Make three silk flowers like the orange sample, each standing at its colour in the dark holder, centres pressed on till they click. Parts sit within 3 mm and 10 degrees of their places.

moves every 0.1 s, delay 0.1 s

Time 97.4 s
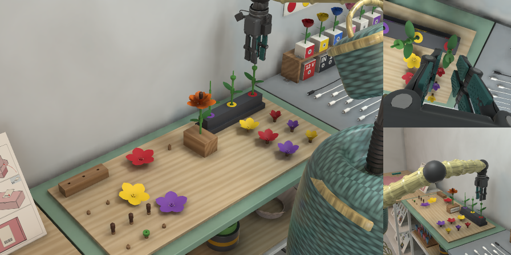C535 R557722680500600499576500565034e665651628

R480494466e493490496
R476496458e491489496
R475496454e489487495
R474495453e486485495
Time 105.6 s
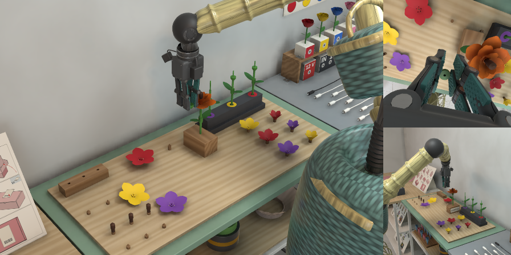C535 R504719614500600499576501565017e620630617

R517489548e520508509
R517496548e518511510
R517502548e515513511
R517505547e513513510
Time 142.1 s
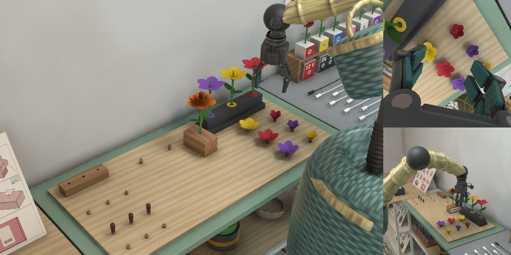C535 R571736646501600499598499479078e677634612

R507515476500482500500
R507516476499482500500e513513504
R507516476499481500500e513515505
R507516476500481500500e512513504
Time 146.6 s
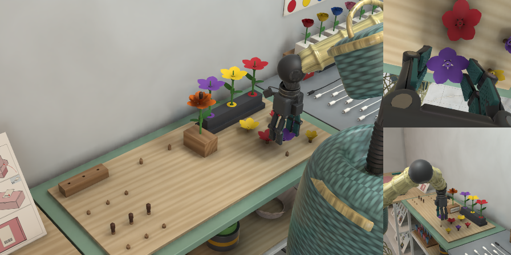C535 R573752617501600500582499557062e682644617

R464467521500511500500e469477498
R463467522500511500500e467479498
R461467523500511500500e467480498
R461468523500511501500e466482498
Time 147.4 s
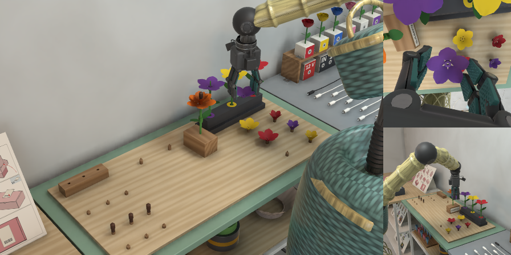C535 R538725638502600499597498526062e651628616

R458479525500511501500e459492499
R460483524501511501500e460496499
R466489520501509501500e466499500
R474495515501506500500e474500501
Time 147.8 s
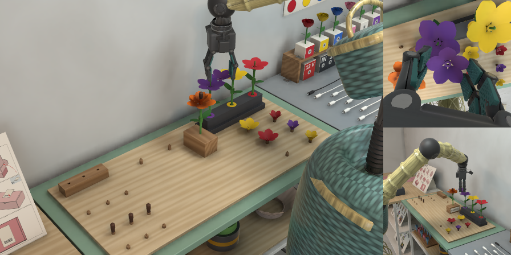C535 R524719647502600499599499512062e634626615

R485504510501504500500
R494511505
R498509501
hold
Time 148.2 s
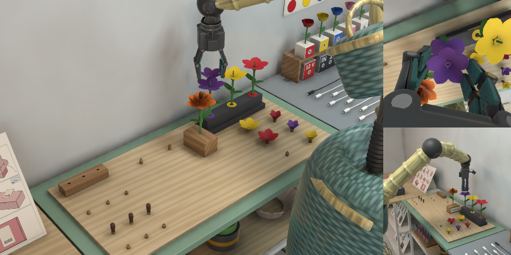C535 R519722650502600499600498509062e628627616

hold
hold
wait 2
R501500500
hold
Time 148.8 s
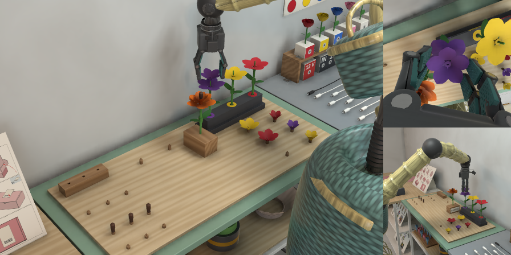C535 R519722650502600500600498509062e628627616

hold
hold
R500504499
R500507499
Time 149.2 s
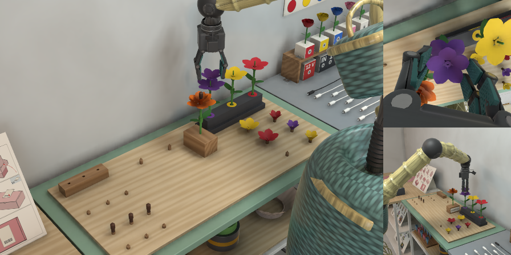C535 R520723650502600500600498509062e628627617

R499508500
R499508500
R500509499
R500509499
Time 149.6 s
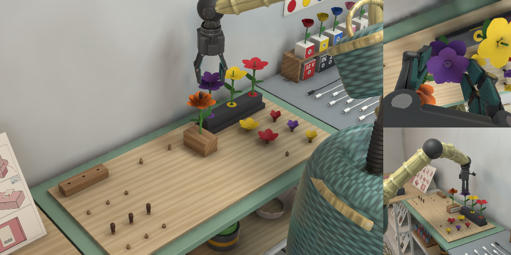C535 R520726650502600499600498509062e627628617

R500505500
hold
hold
R500500499500501500513
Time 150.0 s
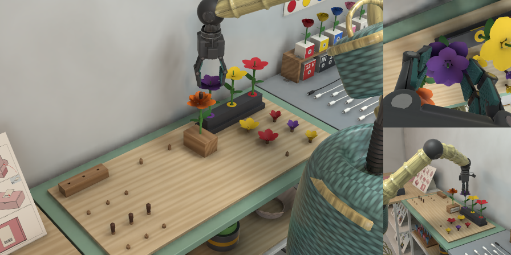C535 R520728650502600500600498509062e627629617

hold
hold
hold
R500498500
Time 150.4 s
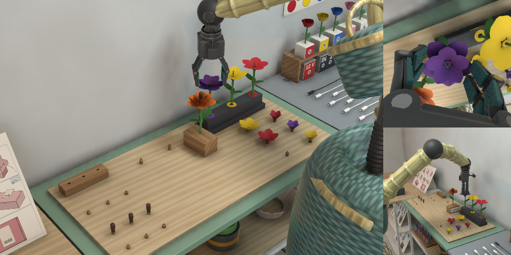C535 R520728650502600499600498508076e627629617

R500490500e505500500
R502483499
R510484498
R519489497500500500503
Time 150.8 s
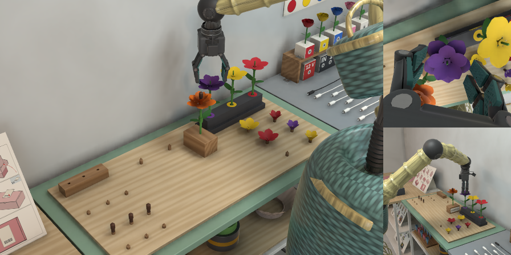C535 R521724650501600500600499508076e630627616

R529495496
R537500496e537501499
R540503496
R539506496
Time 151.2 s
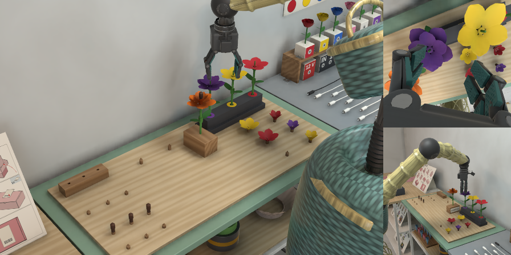C535 R536722648501600500600499508079e645627615

R533512496
R527519496e524508503
R521528497e517511506
R517536498e509512507
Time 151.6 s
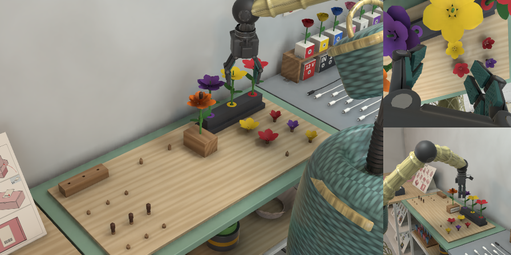C535 R548729647501600500600499508079e656630616

R514542498e504513509
R511542498e500512510
R506538499e496511510
R502533499e492510509
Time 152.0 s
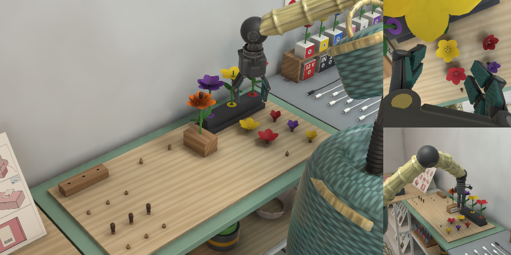C535 R554749646501600499600499508079e657635620

R500530500e491509508
R500528499e491508508
R500523499e492507507
R499517500e494505505
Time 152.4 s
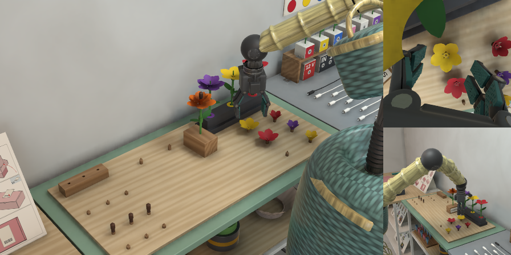C535 R554760646502600499600498508079e653639624

R499509499
hold
R500499499
hold
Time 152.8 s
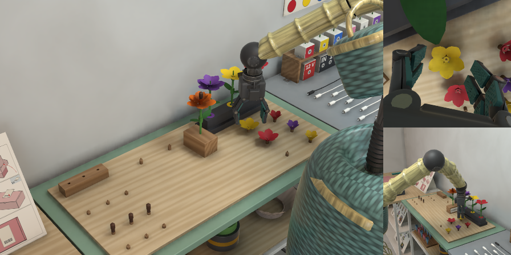C535 R554763646501600499600499508079e652640624

R500501500
R500506500
R500511500
R499512499
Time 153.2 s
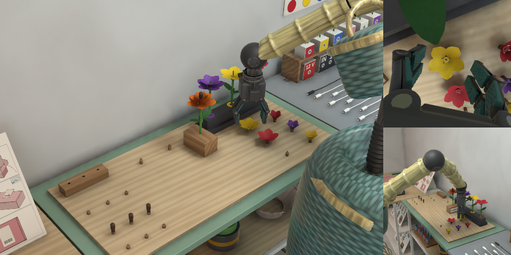C535 R554765646501600499600499508079e650640625

R499510499
R500505499
hold
hold
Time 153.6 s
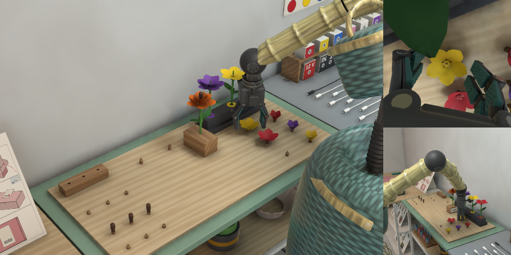C535 R554769646501600499600499508079e649641626

R500500500500500500491
hold
hold
hold
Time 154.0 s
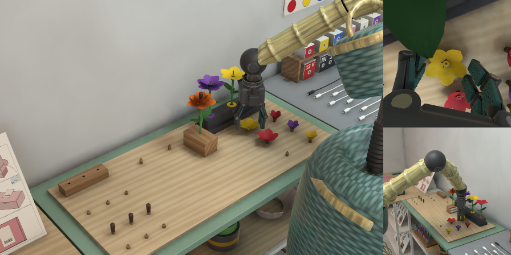C535 R554769646501600499600499508070e649641626

R500499499500500500487
hold
hold
hold
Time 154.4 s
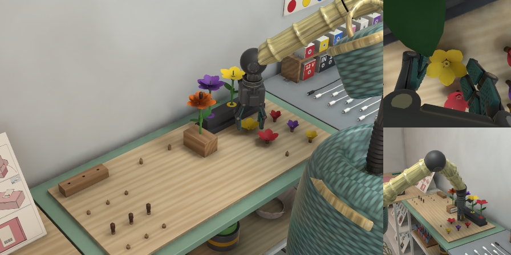C535 R554769646501600499600499508062e649641626

R500500500500500500493
R500500500500500500504
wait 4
R500490499e505499498
R500480499e509495495
R500473499e510492493
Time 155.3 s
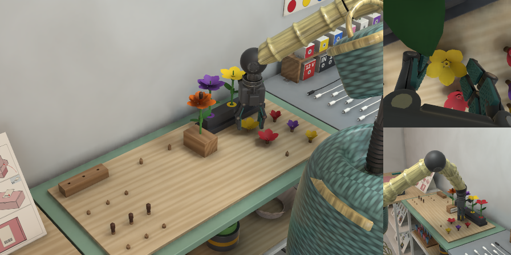C535 R554766646501600499600499508062e651640625

R499470500e510491492
R499470500e510491491
R500470499e510491491
R500468499500499500500e510491492
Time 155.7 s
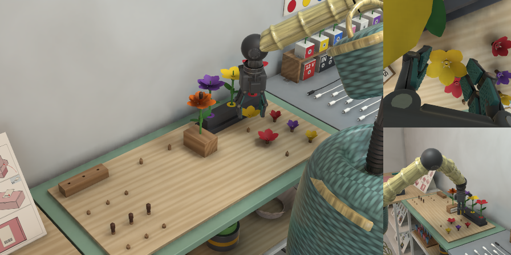C535 R554753646501600499600499508062e656636621

R499465500500497500500e510491492
R498462502500491499500e510494493
R497459503500486499500e510496494
R498463503500486500500e508497495
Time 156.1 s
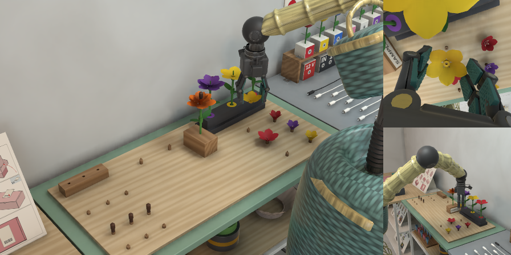C535 R553735647501600500598499521062e661634618

R497469503500488500500e506498497
R495478506500489499500
R491485512500489499500
R487488520500488500500
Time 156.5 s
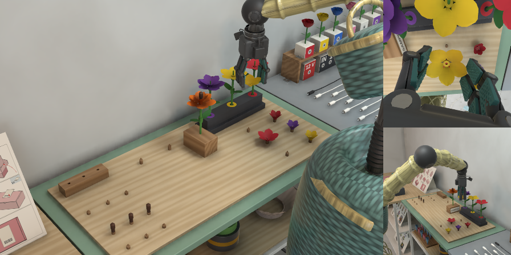C535 R552725649502600500593499536062e661633617

R483489525500486500500
R481488528500485500500e481507510
R481489528500485500500e481509510
R485493524500487501500e484507508
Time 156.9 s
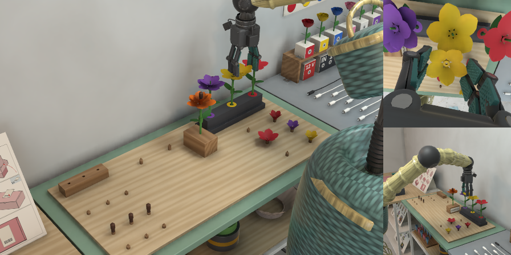C535 R544720660502600499584499555062e653636621

R488498518501489501500e487506507
R492505510501493500500e491506506
R496511504
R499509501
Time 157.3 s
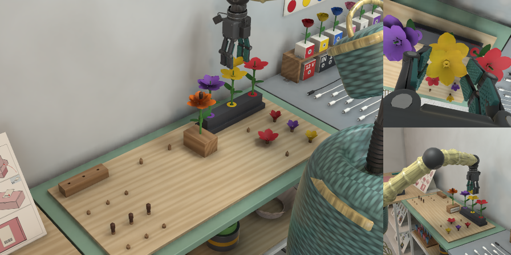C535 R540721667502600499575499566062e648638624

hold
hold
hold
hold
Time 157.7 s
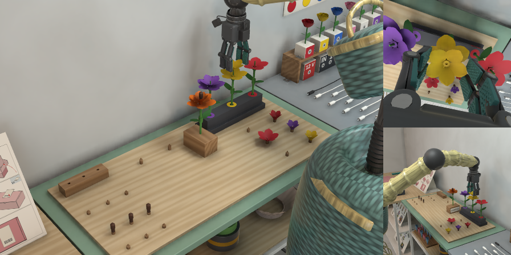C535 R540722667502600499575499566062e648639624

hold
R500503500
R499507500
R499508499
R500508499
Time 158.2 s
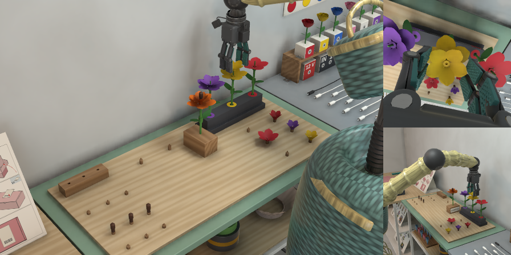C535 R540725668502600499575499566062e648639625

R500508499
R500508500
R500505500
hold
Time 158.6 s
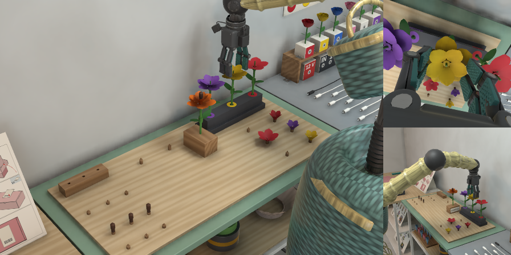C535 R540728668502600499575499566062e647640625

hold
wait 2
R499500500
hold
R499499499
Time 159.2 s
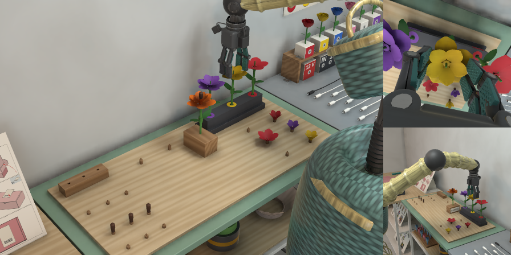C535 R540728668502600499575499566062e647640625

hold
hold
hold
R500500500500500500513
hold
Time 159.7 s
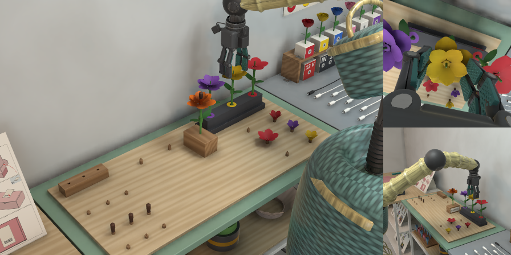C535 R540728668502600499575499566063e647640625

hold
hold
R499495499
R500487498
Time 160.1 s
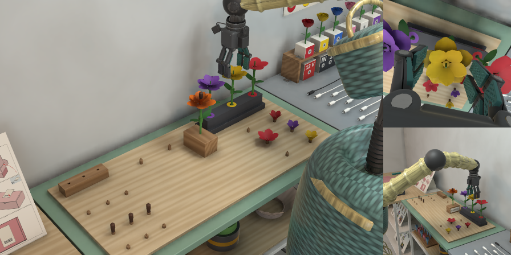C535 R540727668502600499575499566076e647640625

R503484495e507497497
R507487489
R512496483500500500503
R516505477
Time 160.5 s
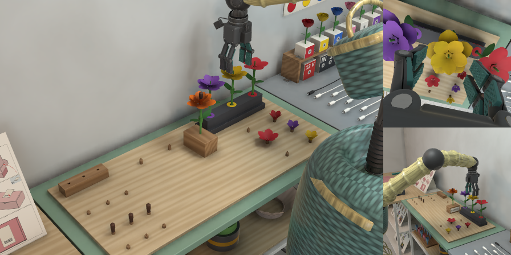C535 R543723663501600499575499566078e652638623

R519514472e525503497
R522521468e527506498
R523527468e526507498
R522530469e523508499
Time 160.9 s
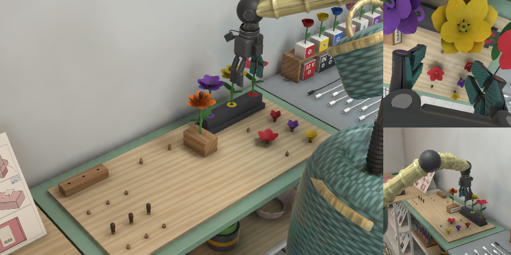C535 R552732650501600500575499566079e663640622

R520533470e520509500
R519534471500501500500e517509501
R519536472e516510502
R519535473e513510502
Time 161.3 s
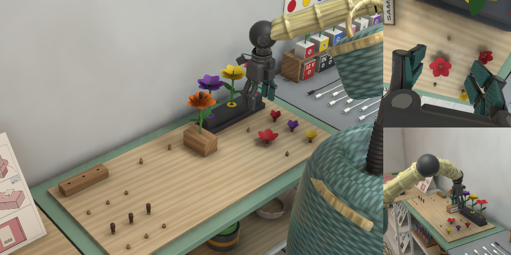C535 R562749636501600500576499565079e671644622

R517532476e511510502
R513529481e507509504
R508525487e502507505
R504520493e498505504
